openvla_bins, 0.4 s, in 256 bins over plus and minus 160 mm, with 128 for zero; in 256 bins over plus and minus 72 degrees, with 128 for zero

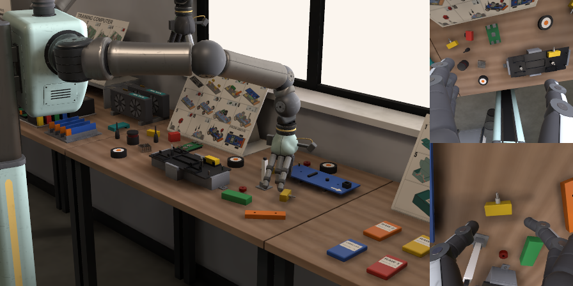R 208 107 2051, -1 94 34, -40 31 -86, 67, tips 0 -43 145, 23 102 129, 0 42 147, -23 102 129. L -106 -295 2340, 0 94 33, 47 29 -83, 126, tips 0 76 145, 23 -74 147, 0 -74 147, -23 -74 147. Base. Camera 1623, 0 -94 -33

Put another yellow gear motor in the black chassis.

128 140 132 128 128 128 137 128 128 128 128 128 128 128 128 128 128 128 128 128 128 128 128 128 128 255 128 128 128 128 128 128 128 128 128 128 128 128 128 128 128
